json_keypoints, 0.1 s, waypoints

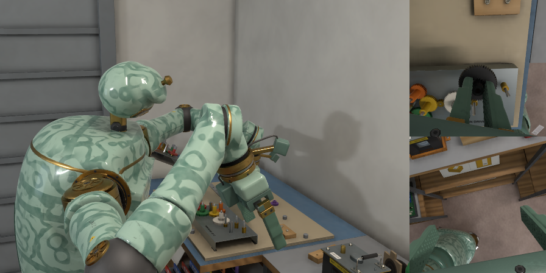R 399 -293 316, 39 14 -91, 34 -94 0, 110. L 435 316 128, 1 1 -100, 9 -100 -1, 15. Base. Camera 292 -1085 680, 0 97 -24, 100 0 0
{"right": {"points": [352.7, -309.6, 425.0, 376.9, -231.8, 315.5, 421.2, -354.0, 315.7]}, "left": {"points": [433.2, 315.0, 247.6, 436.6, 298.6, 127.4, 433.3, 333.9, 127.8]}, "base": [0.0, 0.0, 0.000]}

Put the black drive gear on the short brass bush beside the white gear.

{"right": {"points": [352.9, -309.0, 424.9, 377.2, -231.4, 315.4, 421.5, -353.6, 315.7]}, "left": {"points": [375.4, 304.6, 240.0, 377.1, 294.4, 120.1, 375.2, 314.4, 120.0]}, "base": [-0.1, 0.3, 0.000]}
